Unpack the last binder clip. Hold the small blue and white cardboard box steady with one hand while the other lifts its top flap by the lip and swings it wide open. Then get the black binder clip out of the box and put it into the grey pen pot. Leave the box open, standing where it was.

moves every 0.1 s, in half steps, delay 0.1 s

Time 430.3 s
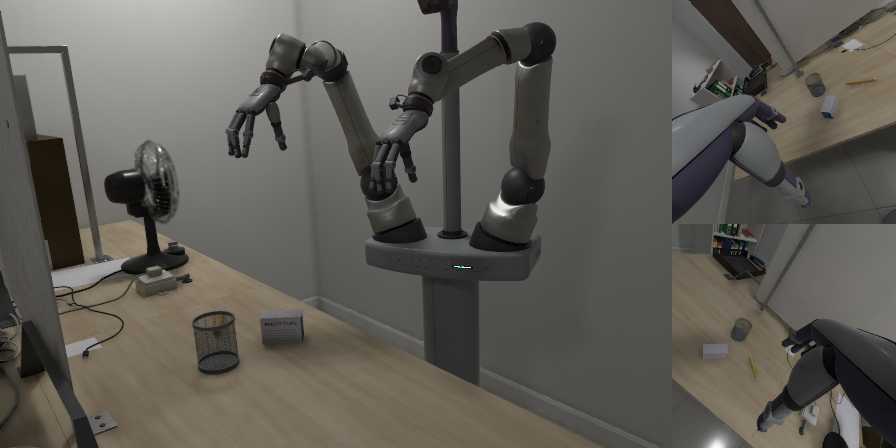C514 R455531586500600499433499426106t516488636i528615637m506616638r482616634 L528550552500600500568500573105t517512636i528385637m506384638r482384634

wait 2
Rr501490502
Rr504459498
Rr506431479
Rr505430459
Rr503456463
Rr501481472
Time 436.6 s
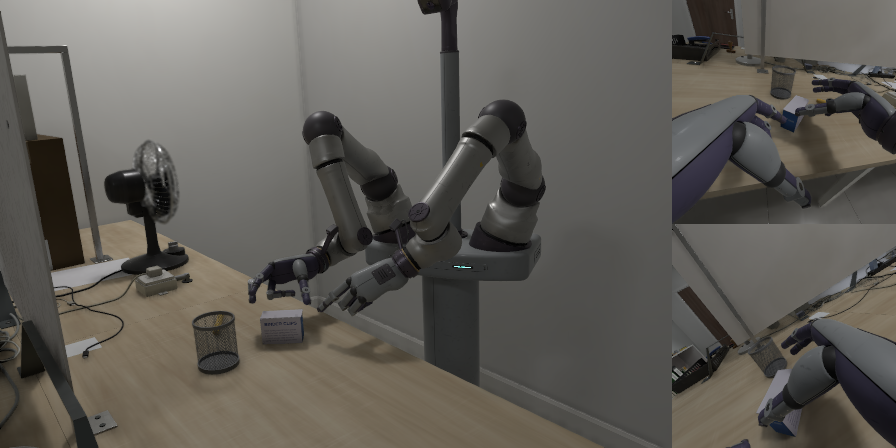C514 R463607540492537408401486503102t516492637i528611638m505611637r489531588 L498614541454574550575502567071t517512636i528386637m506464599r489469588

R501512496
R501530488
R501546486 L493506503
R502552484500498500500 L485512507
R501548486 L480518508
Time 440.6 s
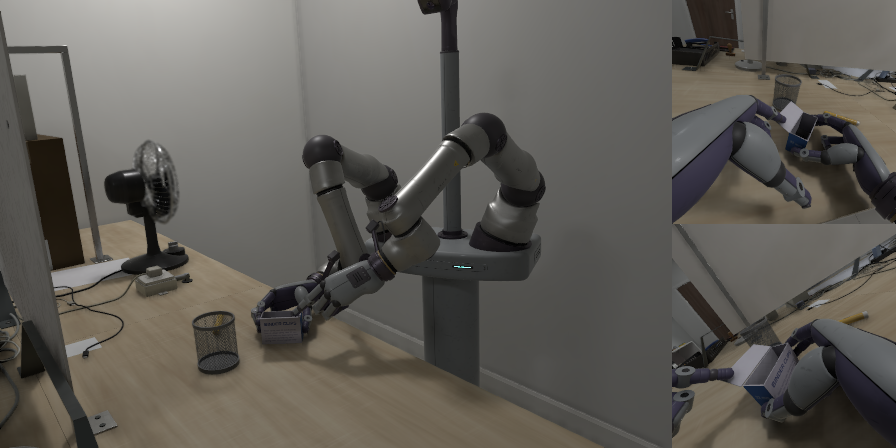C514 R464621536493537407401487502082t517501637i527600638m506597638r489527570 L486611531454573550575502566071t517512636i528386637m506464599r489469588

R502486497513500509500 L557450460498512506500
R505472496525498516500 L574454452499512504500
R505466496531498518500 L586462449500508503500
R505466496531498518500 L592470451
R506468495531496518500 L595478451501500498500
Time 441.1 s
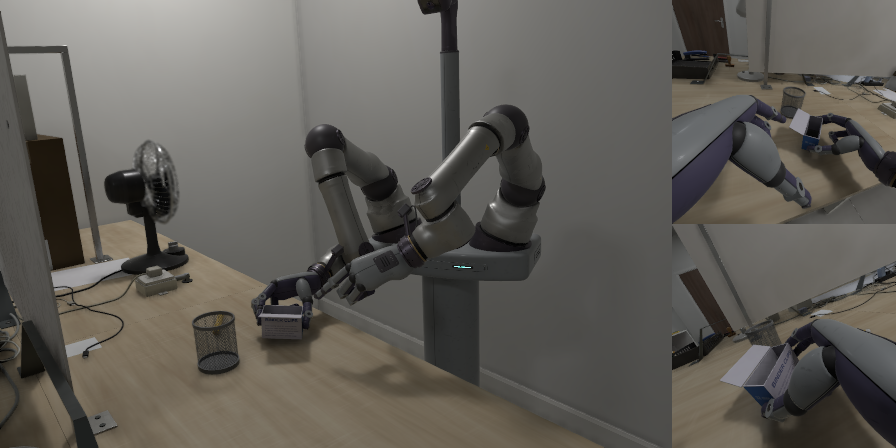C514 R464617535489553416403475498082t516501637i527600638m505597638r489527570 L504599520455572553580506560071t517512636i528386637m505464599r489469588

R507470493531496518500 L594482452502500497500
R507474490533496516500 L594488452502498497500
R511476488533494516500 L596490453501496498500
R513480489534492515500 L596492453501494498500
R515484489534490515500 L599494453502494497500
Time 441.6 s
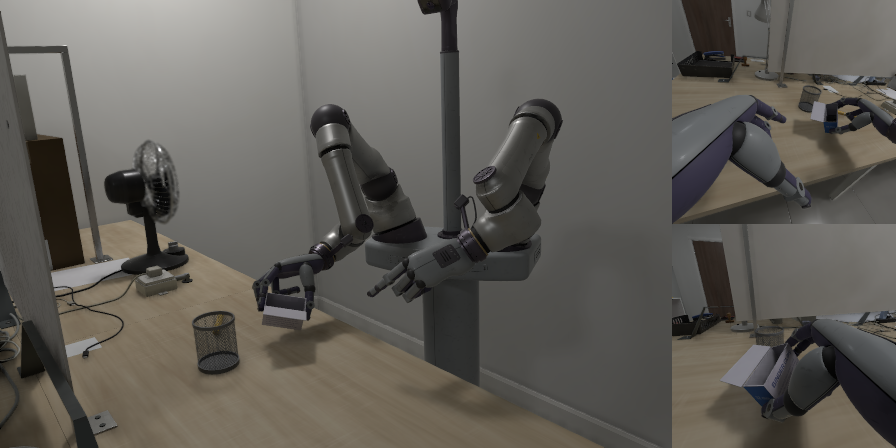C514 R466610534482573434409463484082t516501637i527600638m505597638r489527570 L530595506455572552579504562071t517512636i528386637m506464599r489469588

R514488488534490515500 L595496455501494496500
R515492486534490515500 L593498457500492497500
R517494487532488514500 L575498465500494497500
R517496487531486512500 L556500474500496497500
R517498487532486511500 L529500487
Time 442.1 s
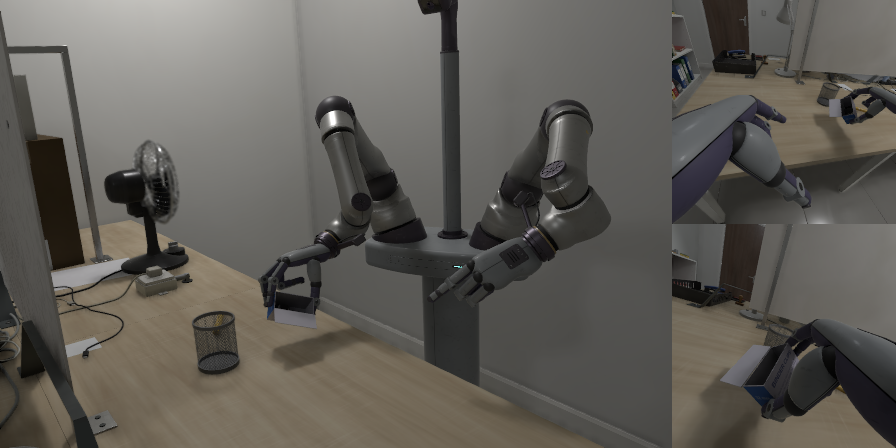C514 R470608532476587457416459463082t516501637i527600638m506597638r489527570 L554594495454573550575502566071t517512636i528386637m505464599r489469588

R518500486533488512500 L511500495
R518500486532488514500
R518498486533486512500
R517494487532486511500
R514492488532486511500
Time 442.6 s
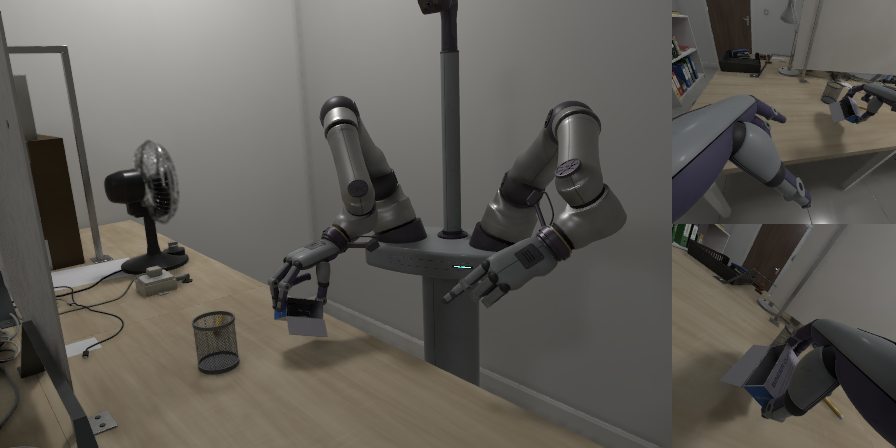C514 R475608529469593482426465442082t516501637i527600638m506597638r489527570 L556594494454574549574502567071t517512636i528386637m506464599r489469588

R514494488533486509500
R513496489534488507500
R513498489534488507500
R510502490534486505500
R507504490535486503500
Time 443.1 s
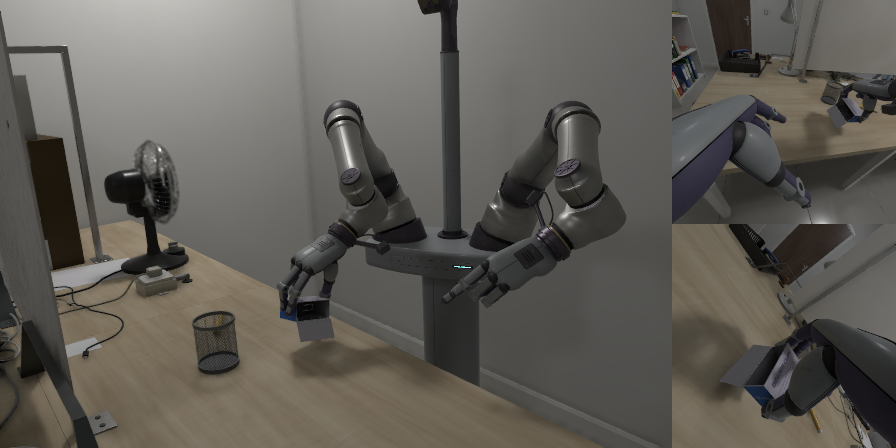C514 R478607527463592507436480426082t516501637i527600638m506597638r489527570 L556594494454574549574502567071t517512636i528386637m505464599r489469588

R503506492535486503500
R506506492534488505500
R506506492533492509500
R510506490530494517500
R510502490527498524500
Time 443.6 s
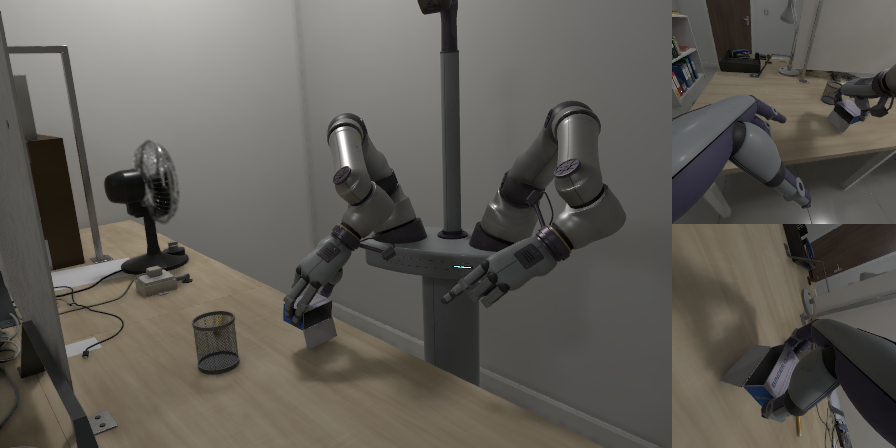C514 R479608526456584532444502417082t516501637i527600638m505597638r489527570 L556594494454574549574502567071t517512636i528386637m506464599r489469588

R510500490524500528500
R509500491524500528500
R506502495524498528500
R506502495521498525500
R504500498513500517500
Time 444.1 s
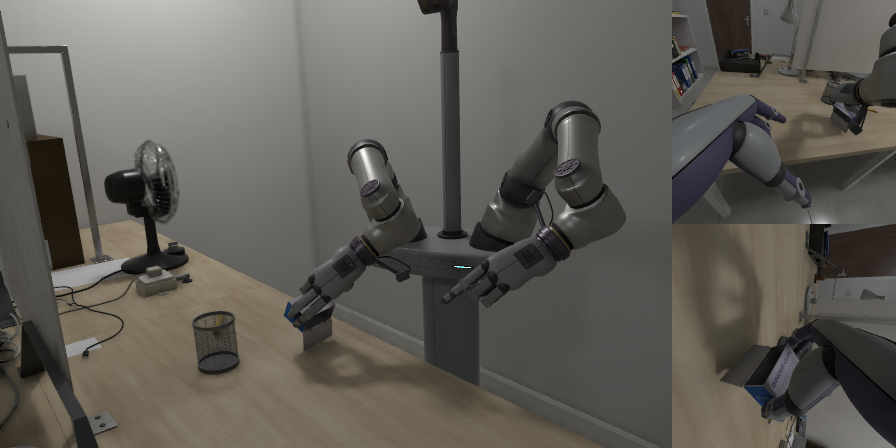C514 R481607524438561548444508418082t516501637i527600638m506597638r489527570 L556594494454574549574502567071t517512636i528386637m506464599r489469588

R503500500505500506500
hold
hold
hold
hold
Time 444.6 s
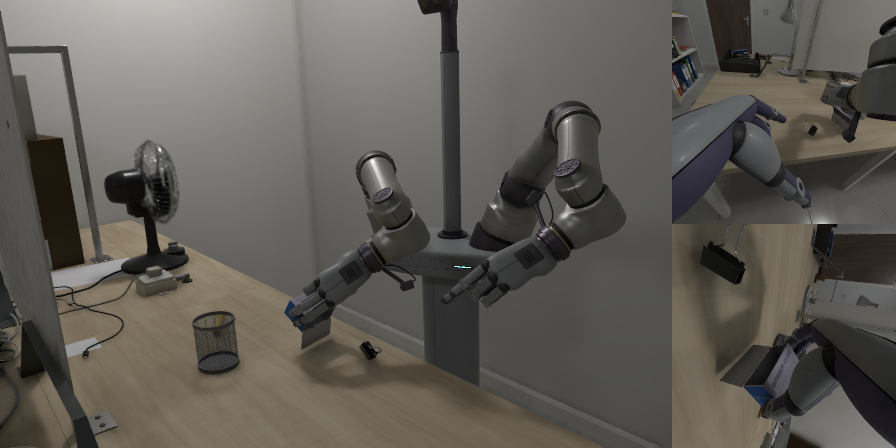C514 R481607524435556551444508418082t516501637i527600638m506597638r489527570 L556594494454574549574502567071t517512636i528386637m505464599r489469588

hold
hold
hold
R496500502489500487500 Lt500498501i500502501
R494498505480500476500 Lt500493501i499508501
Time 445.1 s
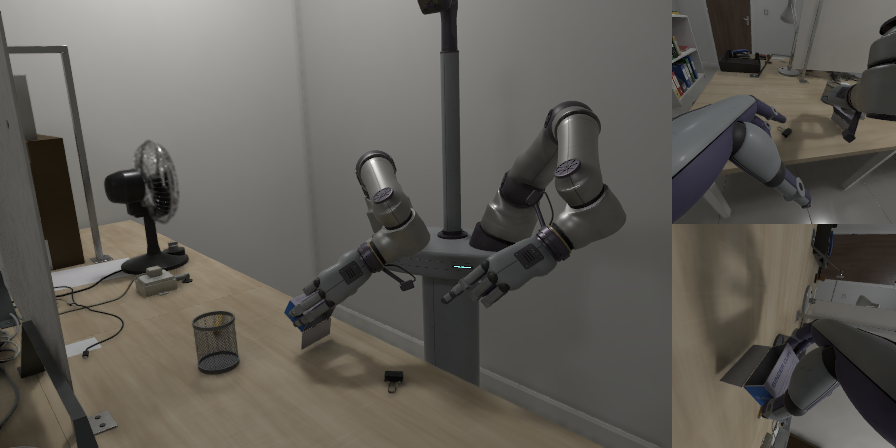C514 R481607524435557550444508418082t516501637i527600638m506597638r489527570 L556594494454574549574502567071t517512636i528386637m505464599r489469588

R491498509474502471500 Lt500488501i499511501
R491500509474502471500 Lt500488501i499512500
R489498509473502473500 Li499510499
R490498510470502476500 Li499510499
R490496510467506481500 Lt500497498i499511500
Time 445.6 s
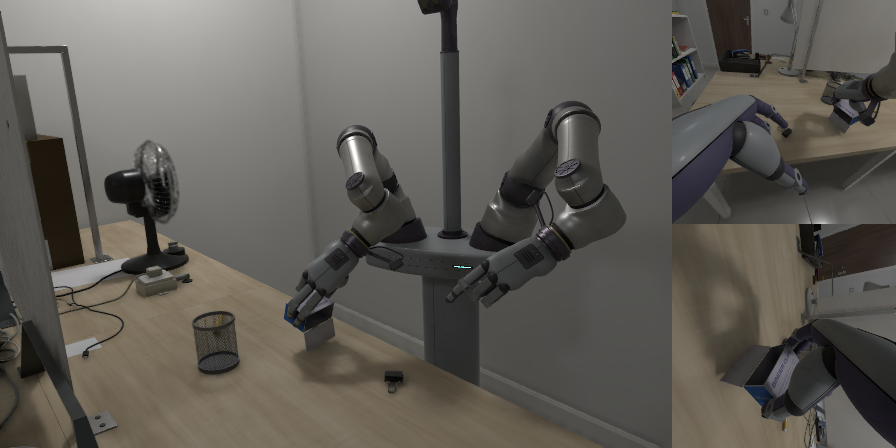C514 R480608525453582533444502417082t516501637i527600638m506597638r489527570 L556594494454574550574502567049t517498638i527401638m505464599r489469588

R490492510465508487500 Lt500492499i499513500
R493492510465510494500 Lt500490499i500506500
R493494510464512496500 Lt500489500i500505500
R491496509465514494500 Lt500499500
R487498511465514494500 Lt500497500i499507499m500501498r500501498
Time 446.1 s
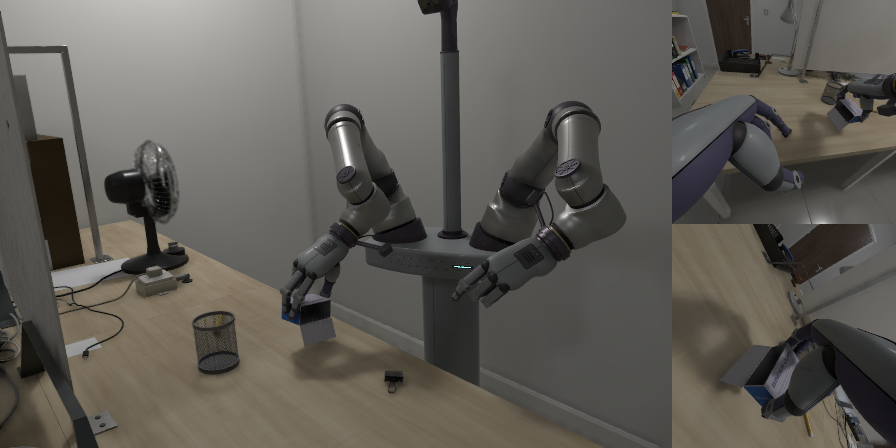C514 R478607527463592507437481425082t516501637i527600638m506597638r489527570 L556594494454574550574502567032t517487637i526414638m505464599r489469588

R489504512466514493500t502510501i500496500 Lt500499500i500502500m500501500r500501500
R486506512464514491500 Lt500496500m500500501r500500501
R486506512465514490500 Lt500495500m500499501r500499501
R485506514465514490500 Lt500498500i500501500
R482504514467514488500 Lt500495500i499506500m500501497r500500497
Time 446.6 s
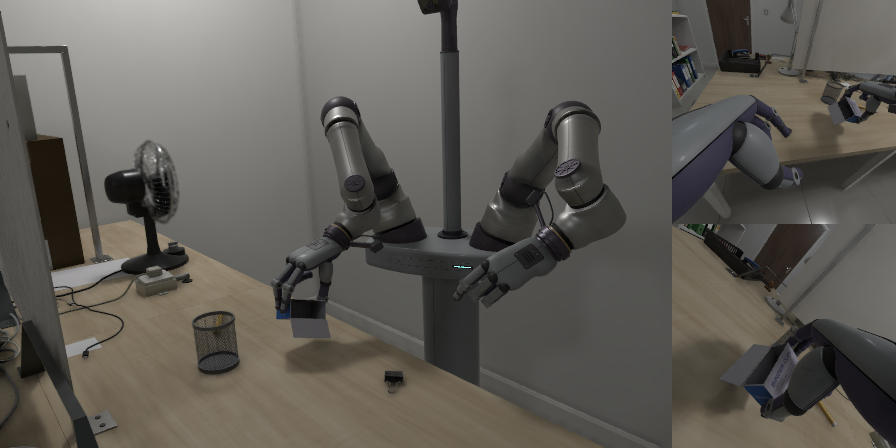C514 R475608529470593481426464442082t518501637i527600638m505597638r489527570 L556594494454574550574502567027t517484637i525416638m506464599r489469589

R482504514467514488500t499510500i500495500 L497502500497500500500t500499500i500501500m500500499r500500499
R482502514467514488500 L483508500486506495500t500499500i500498500m500500501r500501500
R482502514468514486500 L468516496474512491500m500499502r500500501
R479502515466514485500 L458520499468516489500m500500501r500500501
R483504513465512487500 L458520499468518489500
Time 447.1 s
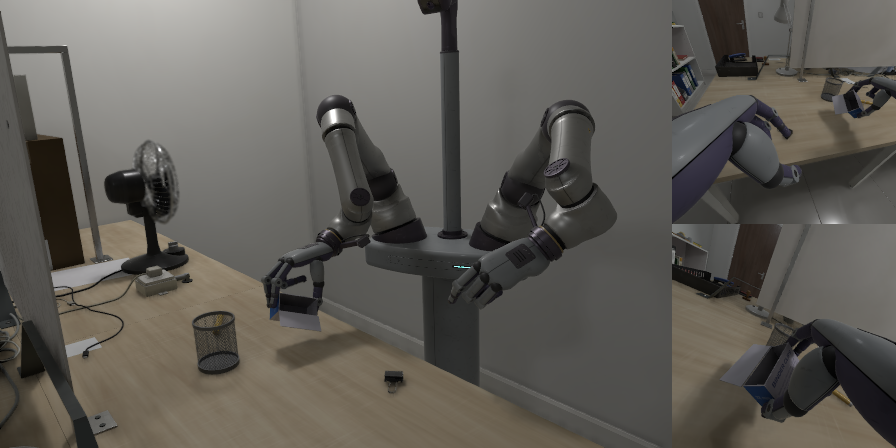C514 R470608532477587456416460464082t516501637i527600638m506597638r489527570 L552597493460581542578507562026t517482637i525416638m506463599r489470588

R483508513465512487500 L454520499468518489500
R483512513466512485500 L455522497467518491500
R486516512466510485500 L454522499467518491500
R487520511466508485500 L452522498467518491500
R487524511466508483500 L454522499468520489500
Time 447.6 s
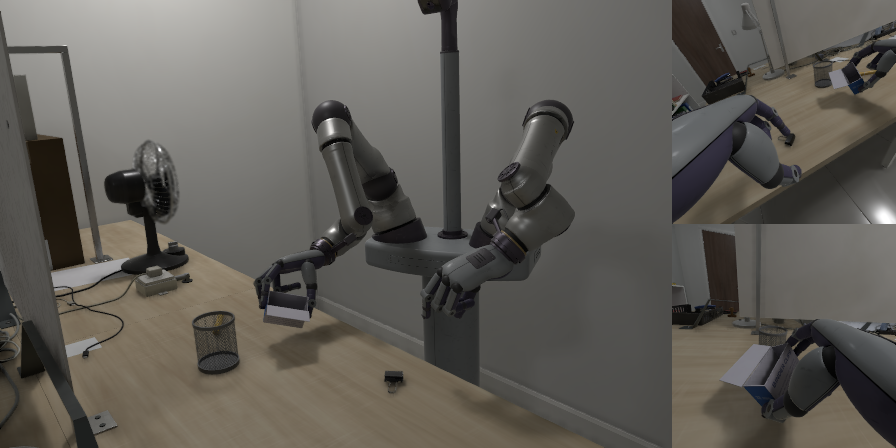C514 R466611534483569430408464487082t516501637i527600638m506597638r489527570 L539604492475595519590516542026t517482637i525416638m505464599r489469588

R490526510466506483500 L456522500468520489500
R493530507466504483500 L458524499468520489500
R494532505469504482500 L460524501468520489500
R495526504475504484500 L463524500468520489500
R498518503481502489500 L467522501470520490500
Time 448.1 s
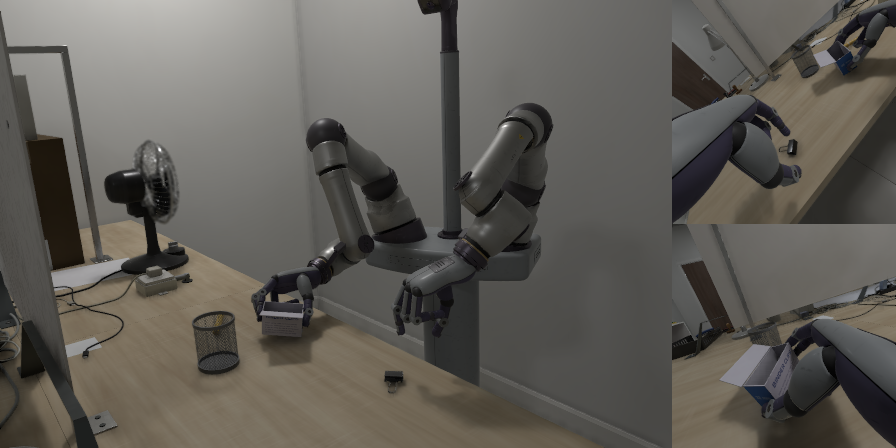C514 R464618536489550414403477499082t516501637i527600638m505597638r489527570 L529609491485599496597516521026t517482637i525416638m506464599r489469588

R499516502484500491500 L472524502470520490500
R498514503488500493500 L476524502469520488500
R499512502488502493500 L483522503472520487500
R499512502488502493500 L489520502474518488500
R500508500 L493512503485512494500
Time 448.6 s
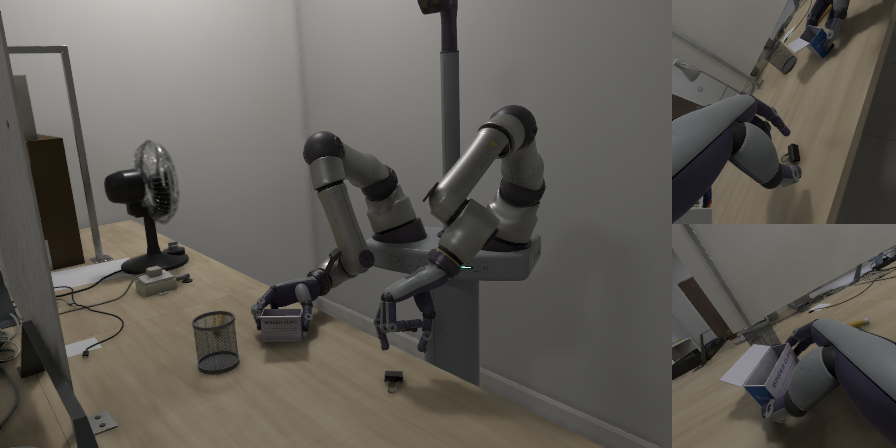C514 R464621536492539408401485502082t516501637i527600638m505597638r489527570 L523616490492595471600508499026t517482637i525416638m506464599r489469588

L496504502494504498500
hold
hold
Rt500507501i500497501m500497500 L489508482
Rt500502500i500499500m500499500 L479518465500498500500
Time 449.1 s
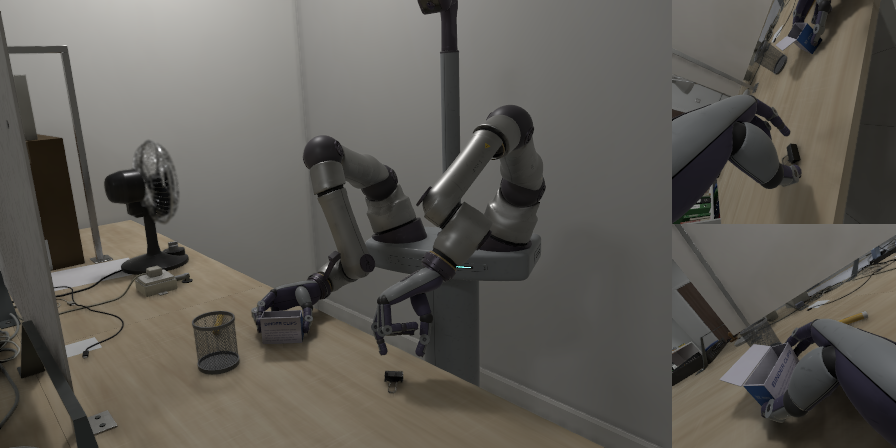C514 R464621536492537407401486502082t517501637i527600638m506597638r489527570 L522617490493594466600506495026t517482637i525416638m505464599r489469588

Rt500499500i500501500m500501500 L477526466
R499500502t500499500i500501500 L485526477500498500500
Rt500499500i500502500m500502500 L492528487
R500498507t500498500i500502500m500503500 L496528495t500497500i500502500
R500488530t500495500i501506500m500508500r500500503 L500518500t500495500i500505500
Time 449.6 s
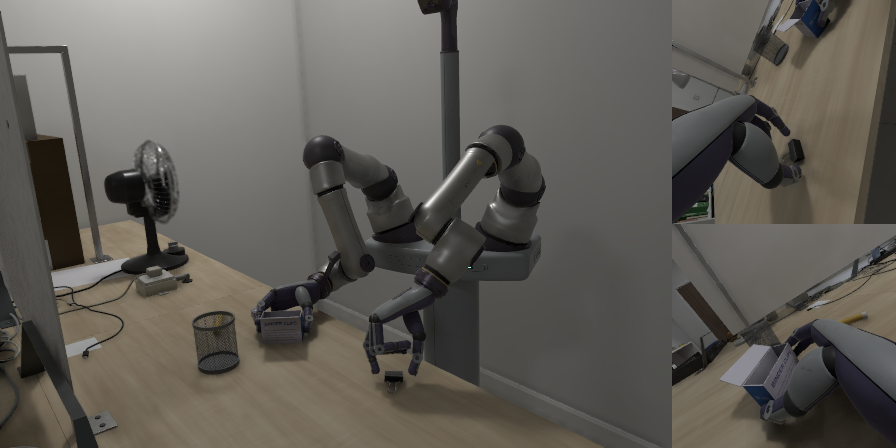C514 R464621536492537407401486502086t517498636i527602638m506599638r489527570 L518624484493594467600506496026t517482637i525416638m505464599r489469588

R499476556t500491500i501508501m500513500r500501510 L500504500t500495500
R486468577t500491499i501508500m500515500r500501510 Lt500495500i499504500
R470464585r500502510 Lt500496500i499504500
R449464577i501505499r500502509 Lt501496500i500504500
R434468563r500502507 Lt501496500i500504500
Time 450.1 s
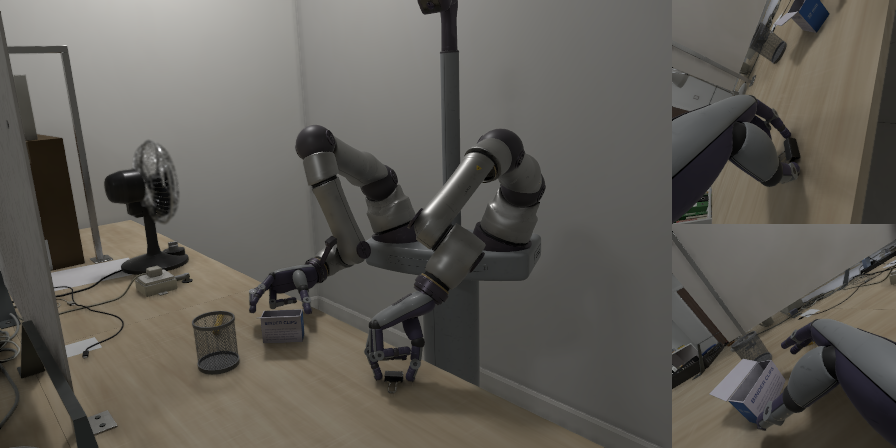C514 R459614554492537408401486502106t517488636i528612638m506615638r489529581 L518625484494594467600505496017t516477637i525423638m506464599r489469588

R438476549r500501505 Lt501495500i500504500
R451482536 Lt501495500i500504500
R473490520 Lt501495500i500504500
Lt501495500i500505500
Rr500501501 Lt501497499i500503499
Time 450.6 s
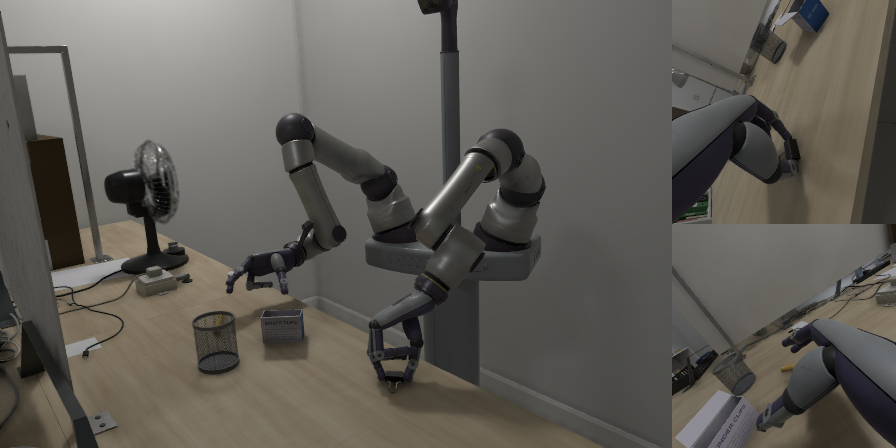C514 R447609564493537407401486502106t517488635i528615637m505616638r489530588 L518625484493594467600506496011t516473637i524427638m505464599r489469588

Lt501493498i500507498m500501497r500501497
L500496500502498501500t501488497i499511496m500502495r500502495
R500500500 L494472501506488502500m500502495
L487442501510476503500t501492499i499508498m500502495r500501495
L480426503513468502500t502495499i500504499m500502495r500501495
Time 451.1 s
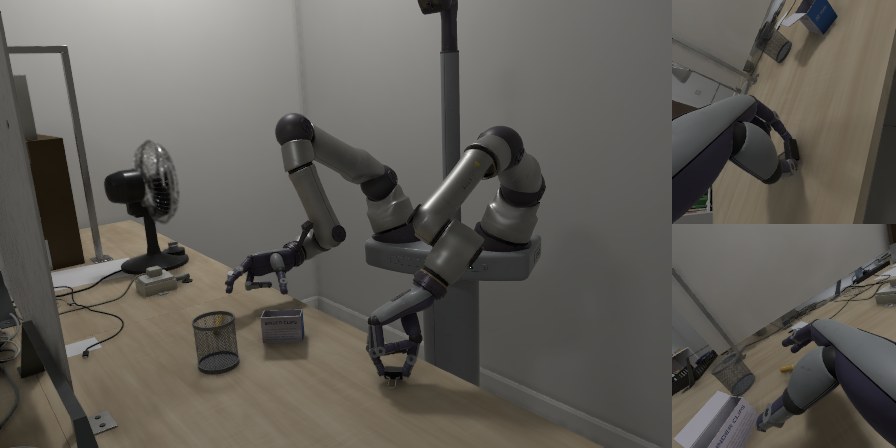C514 R447609564492537407401486502106t517488635i528615637m505616638r489531589 L516619484495595470600507505008t515472637i524429638m506466593r489471583

L476426505515466503500m500502495r500501495
L470432508514466505500m500502495r500501495
L463436507512464507500m500501496r500500496
L455440511513464509500
L451446514512466511500m500499498r500499498
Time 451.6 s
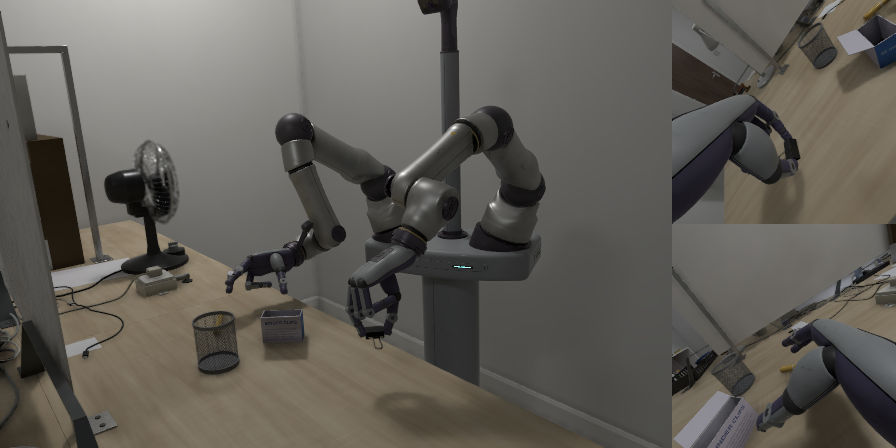C514 R447609564492537407401486502106t517488635i528615637m506616638r489531589 L508601487497598482592509537007t516472637i524428638m505468586r489472576

L445452514513466512500
L439460515512466514500t501494499i500506498
L435464517511466515500t501493499i500507498m500500498r500500498
L434470519510466517500t501494499i500506499
L433474518510466517500t501493499i500507499m500500498
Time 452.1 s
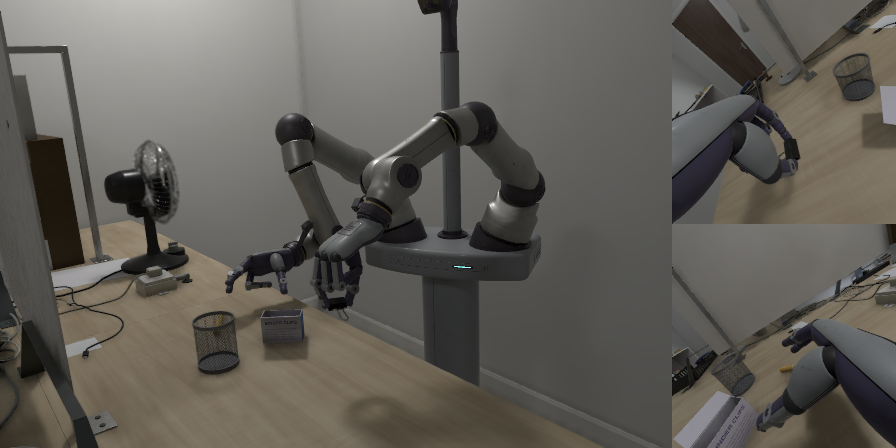C514 R447609564492537407401486503106t517488635i528615637m506616638r489531589 L491590492489599491575514565007t516472637i524428638m506467584r489471574

L429480520509468519500t501492498i499508498m500500497r500500498
L426482520508468520500t501491498i499510497m500501496r500500498
L429488520506470522500t501489498i499511497
L430492521508470523500t502488498i499511497r500501498
L431496519507470525500m500500498
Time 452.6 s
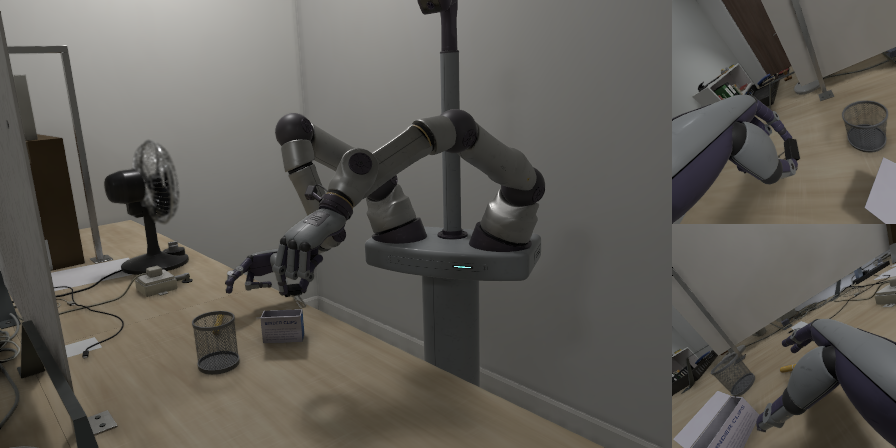C514 R447609564492537407401486502106t517488635i528615637m506616638r489531589 L471586498473596494550519584006t515471637i524429638m506468580r489472571

L431498519506472526500
L434500519507472527500i499512496
L436504520506474529500
L439506520503476530500
L441510519505476531500
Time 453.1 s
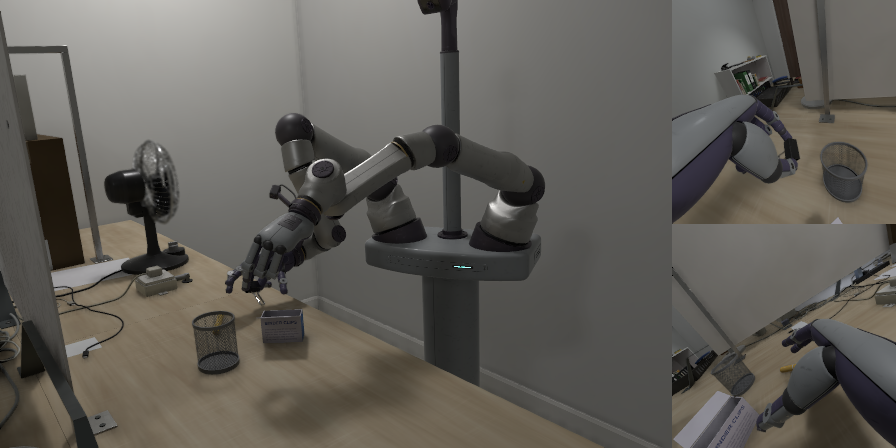C514 R447609564492537407401486502106t517488635i528615637m505616638r489531589 L453586504452587490523523595006t515471637i524429638m506468579r489472570

L445512517505478531500
L449516515506478532500
L452516515505480534500
L455516514504482532500
L461516513503484530500
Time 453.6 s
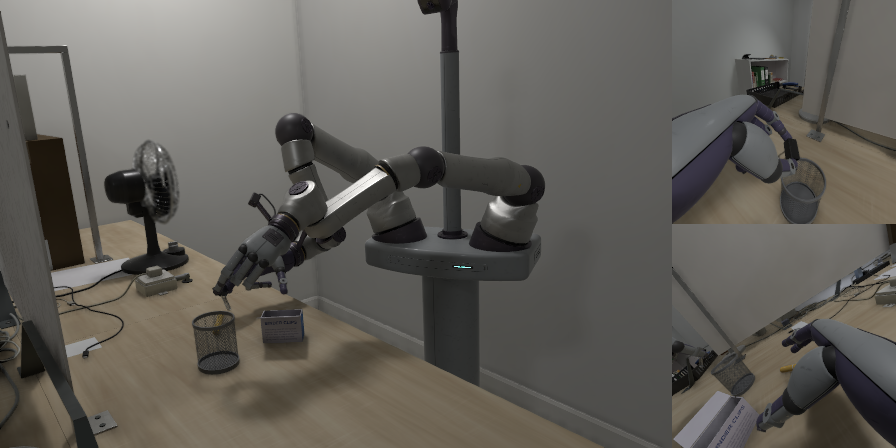C514 R447609564492537407401486502106t517488635i528615637m506616638r489531589 L439590508432571483498521598006t515471637i524429638m505468579r489472570

L476510510501490518500t503490498i499509498
Lt503491498i499508498
L501500498500500503500t503495499i500505499m500500501
L500500500m500500503r500499502
Lm500500504r500499503
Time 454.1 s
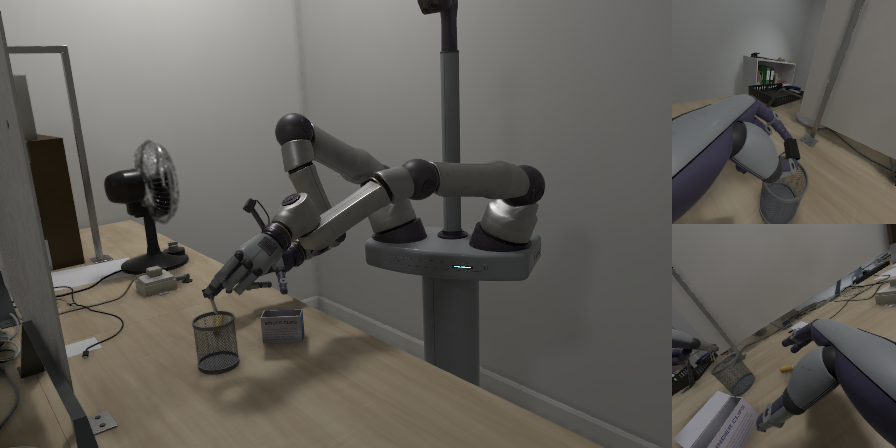C514 R447609564492537407401486502106t517488635i528615637m506616638r489531589 L436591509427565481492520598007t517472637i524428638m505468579r489472570

L499504502t501495499m500499504r500499503
L499524502
L496542502
L496548502m500500502r500500502
L498542503t500496499i499504499m500500501r500500501
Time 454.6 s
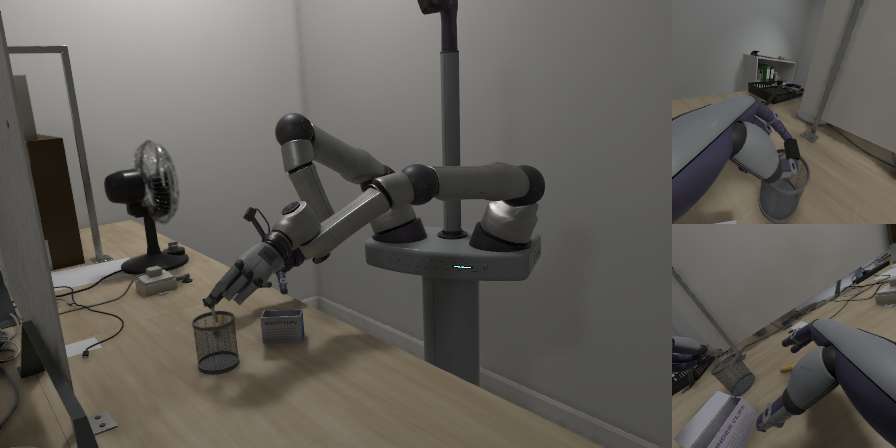C514 R447609564492537407401486502106t517488635i528615637m505616638r489531589 L435598510427566481492520598008t517472637i524428638m505467584r489471574

L499526502t500499500i500501500
L500508500t500501500i500499500m500500499r500500499
Li500499500
Lt500502500i500498500
Lt500503500i500497500
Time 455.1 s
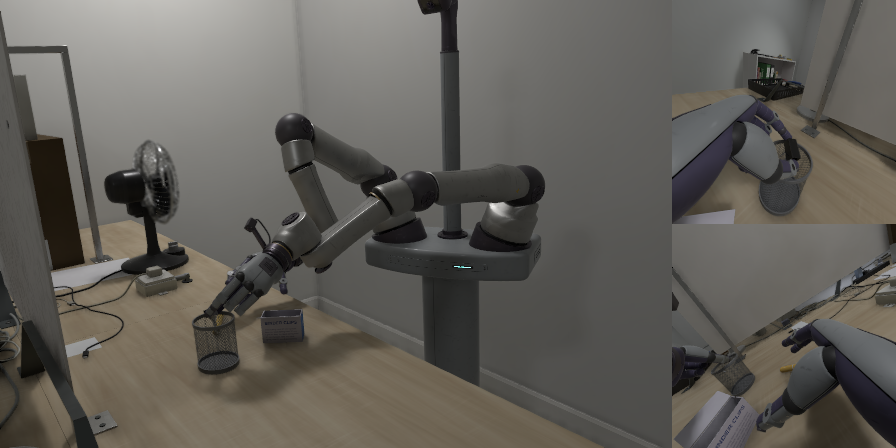C514 R447609564492537407401486502106t517488635i528615637m506616638r489531589 L435601510427565481492519598010t516474637i524427638m506467583r489471574

Lt500504500i500496500
Lt500502500i500496500m500499505r500500505
Lm500498509r500499509
Lm500497512r500499511
Lr500498509
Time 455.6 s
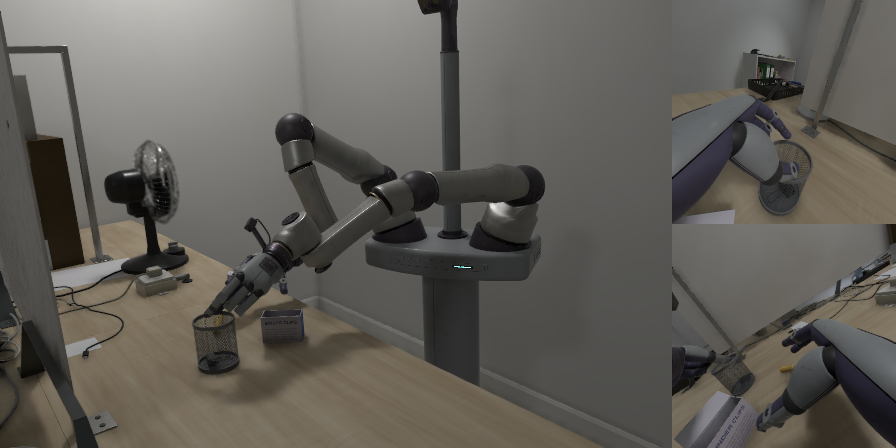C514 R447609564492537407401486502106t517488635i528615637m505616638r489531589 L435601510427565481492519598016t516477637i525422639m505466592r489471581

Lm500498506r500499506
Lt501499500
Lm500499502r500500502
hold
Lm500500501
hold
L502494501t500502500i500498500
L506470505501500498500t500508500i501493500
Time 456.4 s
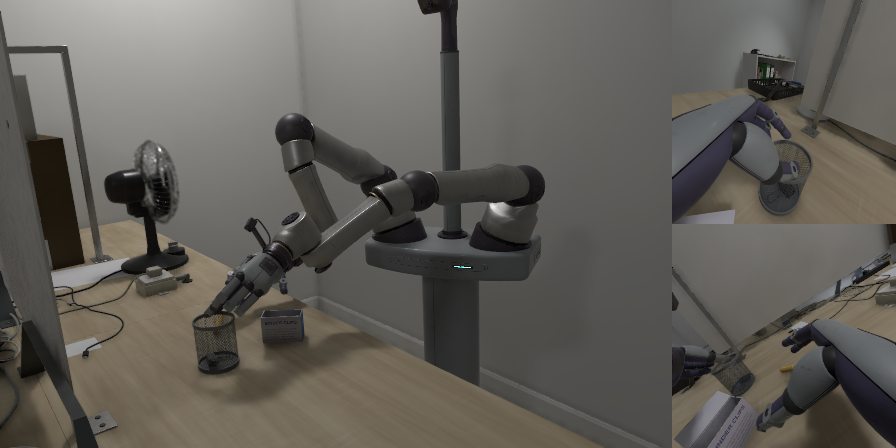C514 R447609564492537407401486502106t517488635i528615637m506616638r489531589 L435601510427565481492519598017t517476637i525422639m505464598r489470588

L517442510502502494500t500511500i501490500
L540430524504506491500
L561434539507508488500
L561444539507510488500
L546460531508508489500
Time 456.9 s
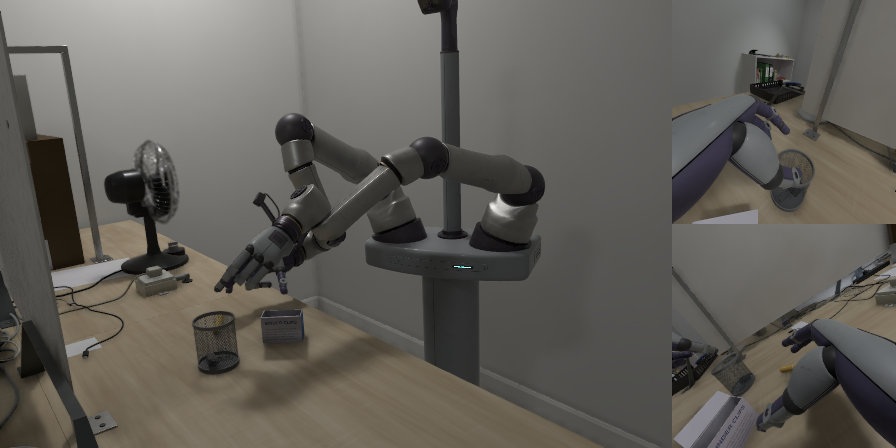C514 R447609564492537407401486502106t517488635i528615637m506616638r489531589 L445586517431571486497517598032t517487637i526412639m505464598r489470588

L525480516
hold
hold
L500500500
hold
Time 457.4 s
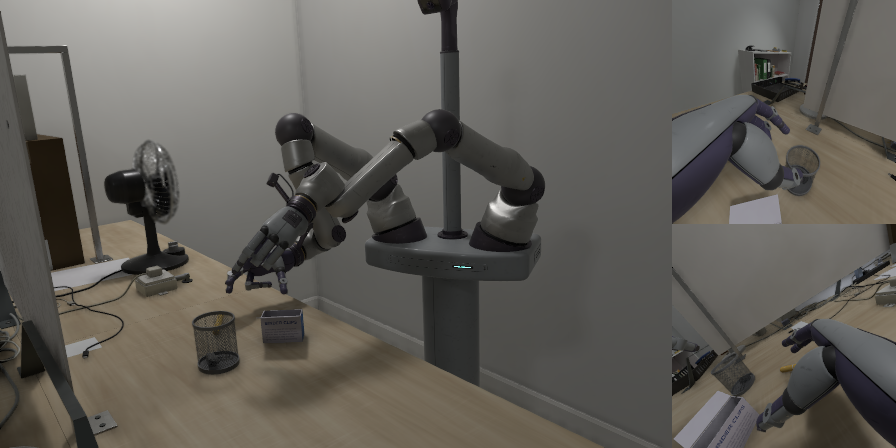C514 R447609564492537407401486502106t517488635i528615637m505616638r489531589 L449582520433574490500514599032t517487637i526412639m505464598r489470588

hold
hold
hold
hold
hold
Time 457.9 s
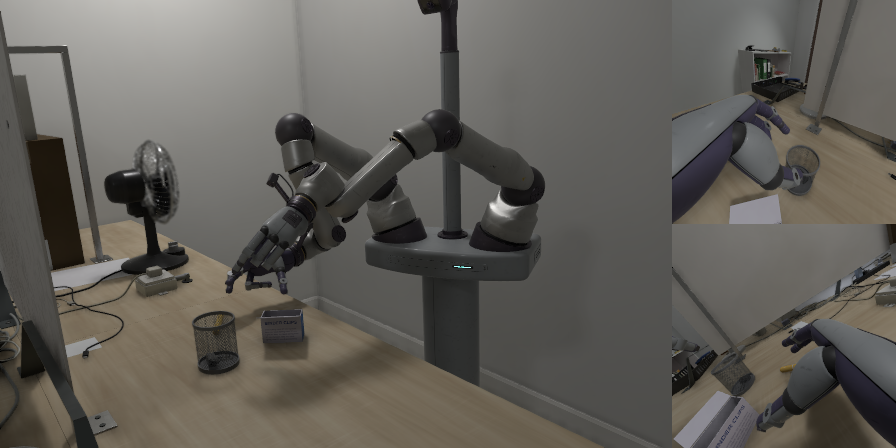C514 R447609564492537407401486502106t517488635i528615637m505616638r489531589 L449582520433574490500514599032t517487637i526412639m506464598r489470588

hold
hold
hold
hold
hold
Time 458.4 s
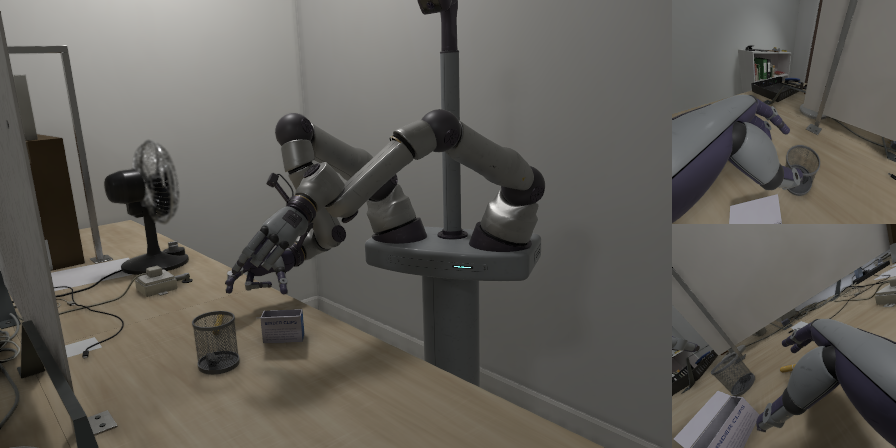C514 R447609564492537407401486502106t517488635i528615637m506616638r489531589 L449582520433574490500514599032t517487637i526412639m506464598r489470588

done
